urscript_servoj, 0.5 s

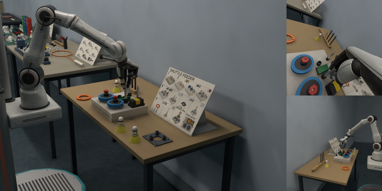R joints 32 13 109 31 61 -114, 576 -153 177, 3 2 -100, 79 61 4, 5, tips 21 52 176, 34 78 178, 9 79 178, -14 61 80, -31 59 72. Torso joints 444. Base. Camera -409 -1990 875, 49 80 -35, 86 -52 0
servoj([0.5516, 0.2304, 1.9045, 0.5440, 1.0717, -1.9898])
rq_move(245)
set_thumb([0.021, 0.052, 0.176])
set_index([0.034, 0.078, 0.178])
set_middle([0.009, 0.079, 0.178])
set_ring([-0.014, 0.061, 0.080])
set_little([-0.031, 0.059, 0.072])
set_torso([0.444])
set_base([0.000, 0.000, 0.0000])

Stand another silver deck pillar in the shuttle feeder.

servoj([0.5548, 0.2422, 1.9124, 0.5596, 1.0583, -2.0065])
rq_move(255)
set_thumb([0.022, 0.062, 0.173])
set_index([0.033, 0.074, 0.176])
set_middle([0.009, 0.073, 0.175])
set_ring([-0.015, 0.061, 0.080])
